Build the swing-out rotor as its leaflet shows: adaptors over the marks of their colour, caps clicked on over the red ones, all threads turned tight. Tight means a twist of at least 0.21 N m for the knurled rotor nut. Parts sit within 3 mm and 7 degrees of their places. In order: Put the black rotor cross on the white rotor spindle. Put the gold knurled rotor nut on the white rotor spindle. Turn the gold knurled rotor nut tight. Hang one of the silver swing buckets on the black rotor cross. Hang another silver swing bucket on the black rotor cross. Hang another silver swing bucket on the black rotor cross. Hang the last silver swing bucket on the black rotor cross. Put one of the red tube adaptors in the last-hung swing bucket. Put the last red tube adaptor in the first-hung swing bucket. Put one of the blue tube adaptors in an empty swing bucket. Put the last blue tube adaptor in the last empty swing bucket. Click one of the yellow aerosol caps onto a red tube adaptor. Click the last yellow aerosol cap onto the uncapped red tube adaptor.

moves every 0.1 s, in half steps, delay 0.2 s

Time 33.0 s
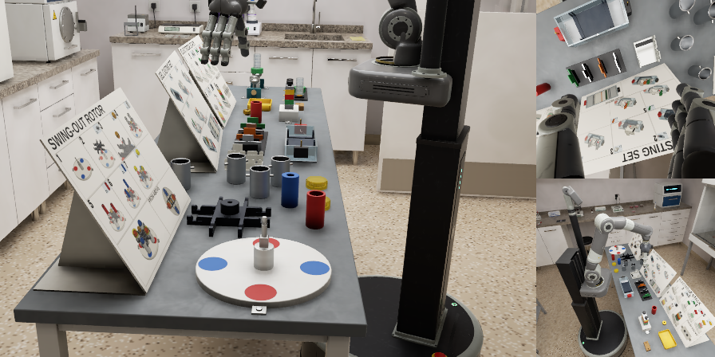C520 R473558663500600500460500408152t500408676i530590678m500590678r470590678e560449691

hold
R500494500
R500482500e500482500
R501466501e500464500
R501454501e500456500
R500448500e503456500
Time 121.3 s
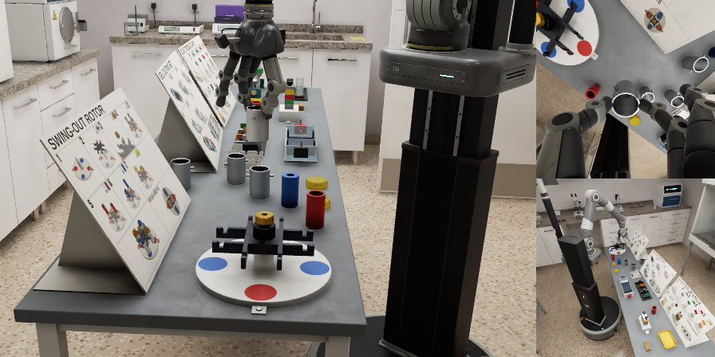C520 R495569549500600500433500574040t500467675i530595676m500530678r470595676e561432578

R506500380500426500500
R507498373500422500500
R507500370500420500500
R507504373499420501500
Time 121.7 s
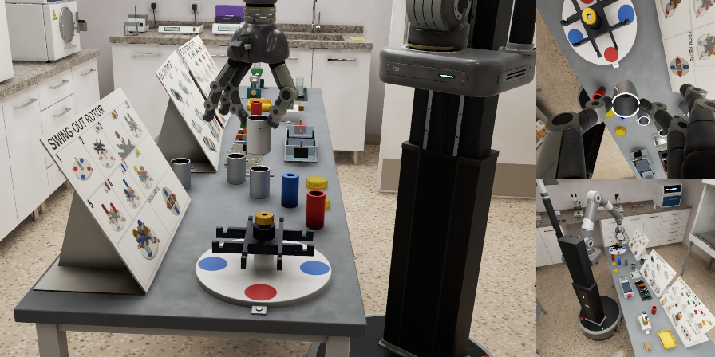C520 R496569523500600501404500529040t500467675i530595676m500530678r470595676e557437569

R506510374497420500500
R506524374499420499500
R506540374499422499500
R506558383499428501500
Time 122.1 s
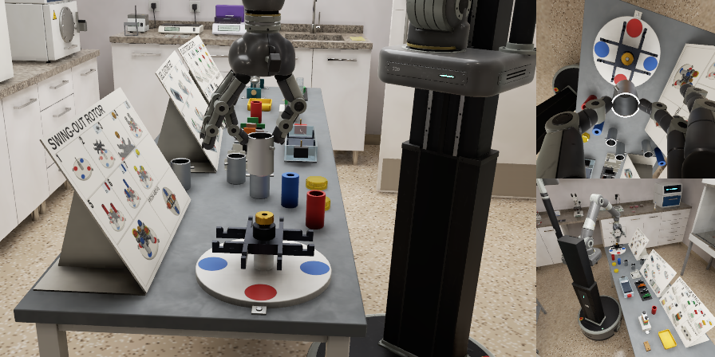C520 R497572495500600501405500468040t500467675i530595676m500530678r470595676e550448557

R505566397497436503500
R504564422497452500500
R502554449497468500500
R499536476497484503500
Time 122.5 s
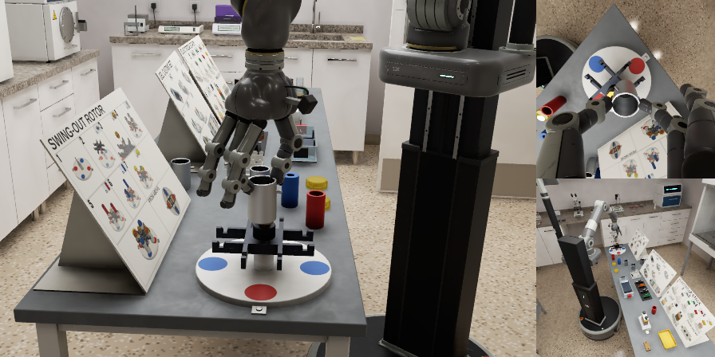C520 R499585472500600501431501427040t500467675i530595676m500530678r470595676e543465544

R499520493497496503500
R500508500
R499502501
hold
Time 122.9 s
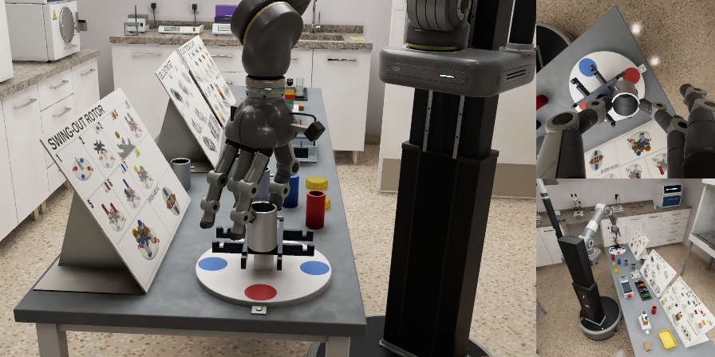C520 R499591469500600500437500422040t500467675i530595676m500530678r470595676e542470541

R500498503500500500500
hold
R500500500
R500502497500498500500
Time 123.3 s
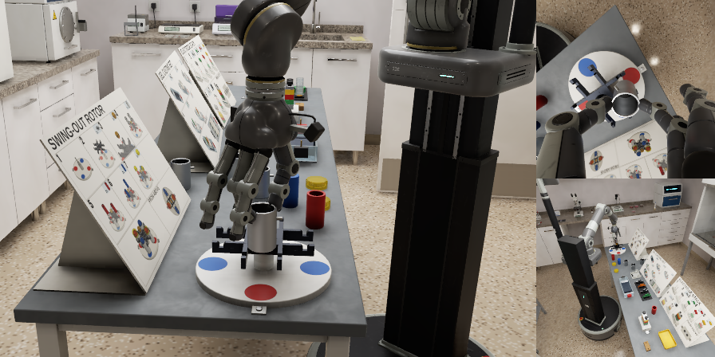C520 R499591469500600500437500422040t500467675i530595676m500530678r470595676e542470541

R500504497500496500500
R501510499500496500500
R500516500
R500516500
